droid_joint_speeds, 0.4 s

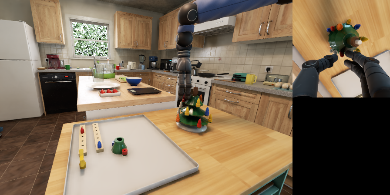R joints 120 46 -125 106 -74 21 14, 721 -334 161, -10 2 -99, -66 75 9, 18, tips 0 -21 177, 15 20 178, -15 19 178. Torso joints 663. Base. Camera 370 261 318, 69 -67 -26, -69 -72 3

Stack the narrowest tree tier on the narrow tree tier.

[0.08, -0.03, 0.01, 0.00, -0.04, 0.08, 0.01, 0.80, 0.000, -0.021, 0.000, 0.000, 0.017, 0.000, 0.000, 0.019, -0.001, 0.001, 0.000, 0.000, 0.000]
